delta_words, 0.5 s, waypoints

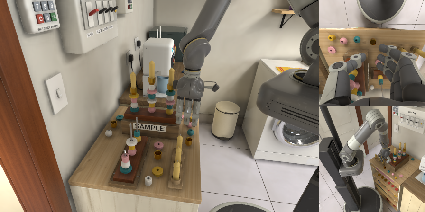R 120 425 679, 0 100 1, -20 1 -98, 32, tips 0 -29 176, 30 27 178, 0 26 178, -30 26 178. Base. Camera 564, 1 48 87, 100 -2 0

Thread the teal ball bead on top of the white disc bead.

R right 50 down 74 away 61 cw 2 open 1t500500500i500500500m500500500r500501500 B500500500
